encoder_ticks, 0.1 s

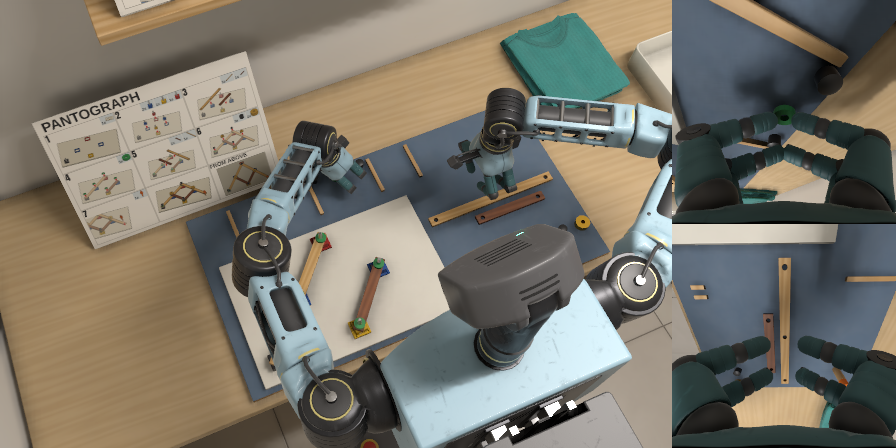R joints 100 60 -101 117 -87 86 -124, 423 -225 957, 0 0 -100, 100 1 0, 23, tips 19 -19 109, 19 20 109, -19 19 109, -19 -19 109. L joints 83 9 -103 52 -78 56 64, 606 -2 845, 14 -31 -94, 92 40 0, 11, tips 19 14 109, 19 -13 109, -19 -6 108, -19 6 107. Torso joints 690. Base. Camera -139 309 2242, 41 -16 -90, -39 -92 -1
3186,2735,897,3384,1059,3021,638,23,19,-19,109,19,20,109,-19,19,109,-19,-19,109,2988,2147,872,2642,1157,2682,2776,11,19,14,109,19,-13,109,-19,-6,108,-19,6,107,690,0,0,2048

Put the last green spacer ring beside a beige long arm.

3187,2735,898,3385,1060,3023,639,23,19,-19,109,19,19,109,-19,19,109,-19,-19,108,3054,2239,873,2797,1169,2716,2777,0,19,9,106,19,-5,104,-19,0,104,-19,0,104,689,0,0,2048
